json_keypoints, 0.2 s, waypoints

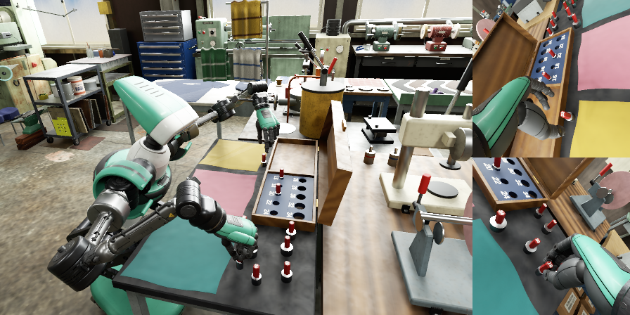R 549 -420 61, 0 0 -100, 92 39 0, 1, tips 15 36 124, 25 58 126, 6 47 123, -10 43 56, -22 41 51. L 562 115 98, -1 0 -100, -49 87 1, 48, tips 14 -10 126, 21 -87 128, 5 -60 115, -10 -40 66, -22 -39 59. Base. Camera 643 -932 606, -16 87 -47, 99 16 -3
{"right": {"points": [548.4, -419.8, 181.1, 539.1, -424.3, 61.0, 558.3, -416.1, 61.1], "thumb": [15.3, 36.4, 124.1], "index": [24.7, 58.1, 125.8], "middle": [6.1, 46.5, 122.5], "ring": [-9.9, 43.3, 55.7], "little": [-21.7, 41.4, 51.2]}, "left": {"points": [562.9, 115.0, 217.7, 545.1, 145.1, 97.9, 578.3, 85.3, 97.5], "thumb": [14.4, -9.9, 126.1], "index": [21.3, -86.7, 127.8], "middle": [5.4, -59.8, 115.1], "ring": [-9.8, -40.4, 66.3], "little": [-21.6, -39.3, 59.2]}, "base": [0.0, 0.0, 0.000]}

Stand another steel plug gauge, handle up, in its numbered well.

{"right": {"points": [548.4, -419.7, 181.2, 539.5, -424.0, 61.2, 557.9, -416.2, 61.2], "thumb": [19.3, 48.6, 120.2], "index": [21.8, 46.4, 121.3], "middle": [5.8, 46.2, 122.6], "ring": [-10.0, 43.6, 55.4], "little": [-21.1, 40.5, 51.9]}, "left": {"points": [562.8, 115.0, 217.7, 539.5, 155.1, 98.0, 583.9, 75.2, 97.5], "thumb": [15.4, 12.1, 123.1], "index": [15.3, -105.7, 123.8], "middle": [6.5, -43.9, 74.7], "ring": [-9.8, -40.5, 66.4], "little": [-21.3, -39.2, 58.6]}, "base": [-0.1, 0.0, 0.000]}
